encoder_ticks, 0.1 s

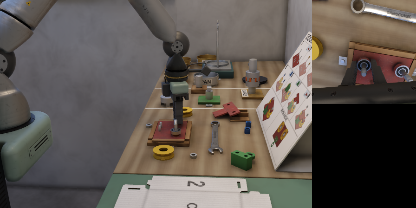R joints 45 41 -20 109 24 34 -5, 282 -428 38, 0 0 -100, -97 -26 0, 29. Torso joints 525. Camera -811 -531 459, 94 14 -32, 14 -99 -4
2557,2512,1820,3289,2317,2437,1989,29,525

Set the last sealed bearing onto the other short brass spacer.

2557,2513,1821,3289,2317,2436,1989,40,524
